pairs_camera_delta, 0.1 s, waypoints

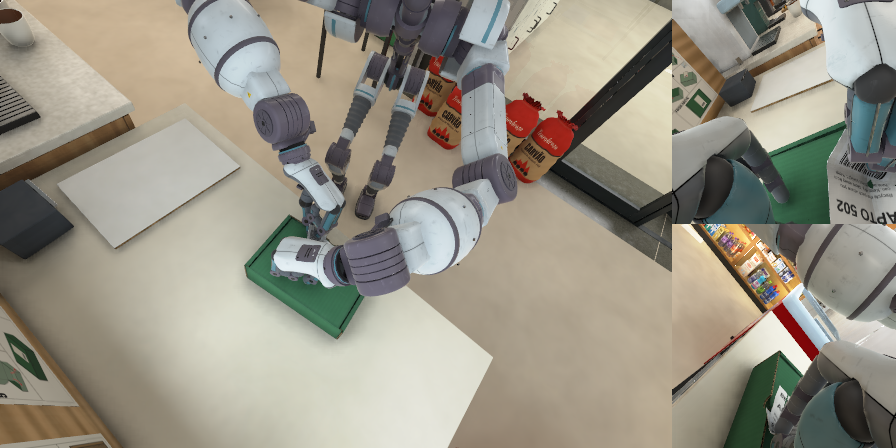R -48 15 735, -22 76 60, 80 50 -33, 0, tips 22 49 150, 25 66 153, 9 56 79. L -80 106 679, -17 49 85, 94 35 -1, 12, tips 23 -35 153, 23 -81 154, 9 -54 93. Base. Camera 740, 16 -50 -85

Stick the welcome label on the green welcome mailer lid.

R: position x=-3 y=+2 z=+1 rotation rx=+0.2 ry=+0.2 rz=+0.4 thumb thumb_x=+0 thumb_y=+8 thumb_z=-2 index index_x=+2 index_y=-11 index_z=-4 middle middle_x=+0 middle_y=+0 middle_z=+1 | L: position x=-3 y=+7 z=+8 rotation rx=-0.6 ry=-0.4 rz=+0.2 thumb thumb_x=-5 thumb_y=-1 thumb_z=+0 index index_x=+0 index_y=+0 index_z=+1 middle middle_x=+0 middle_y=+0 middle_z=+0 | base forward=+1 left=+0 turn_left=+0.0
